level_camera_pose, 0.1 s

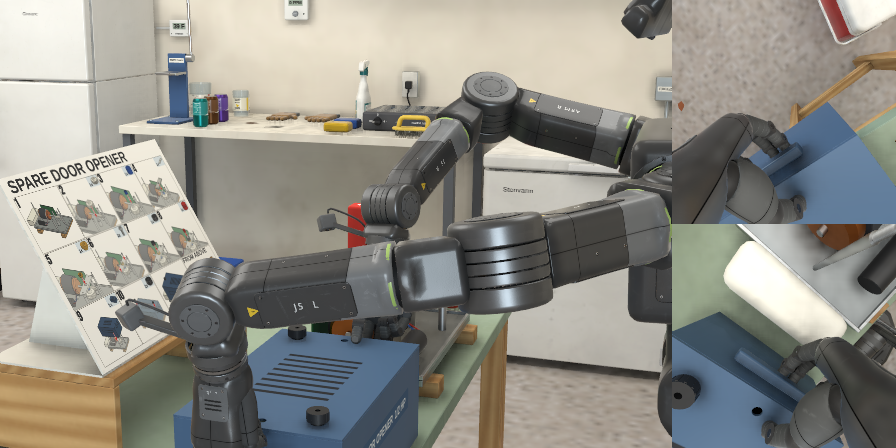R 35 503 1389, -27 57 -78, 19 82 53, 46, tips 15 16 124, 24 77 125, 6 77 126, -10 43 56, -22 42 51. L -115 501 1089, 27 56 78, 19 -83 53, 46, tips 15 -18 124, 25 -79 126, 6 -78 126, -10 -43 56, -22 -42 51. Base. Camera 630, 0 22 98, 100 0 0
R509626597473557422519582553046t500500500i500500500m500500500r500500500l500500500 L471625522527556578519417553046t500500500i500500500m500500500r500500500l500500500 B500500500

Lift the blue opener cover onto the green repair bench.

R509626597473557423519582554049t500499500i500503500m500503500 L471625522527557578519418554049t501502500i500498500m500498500r500500499
